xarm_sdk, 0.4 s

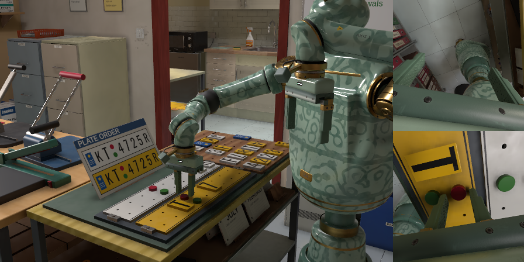R 490 -161 58, 0 1 -100, 57 -82 0, 37. L 365 266 357, 0 0 -100, 0 -100 0, 110. Base. Camera 946 1026 629, -37 -89 -28, -92 39 -1
right.set_servo_cartesian([490.4, -161.4, 58.4, -179.8, -0.5, 34.5])
right.set_gripper_position(287)
left.set_servo_cartesian([364.6, 266.2, 356.9, 180.0, 0.1, 0.0])
left.set_gripper_position(850)
base.move(0.0, 0.0, 0.0)

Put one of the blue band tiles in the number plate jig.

right.set_servo_cartesian([490.3, -161.8, 83.8, -179.8, -0.4, 34.5])
left.set_servo_cartesian([364.4, 266.0, 356.8, 180.0, 0.1, 0.0])
base.move(0.2, 0.1, 0.0)
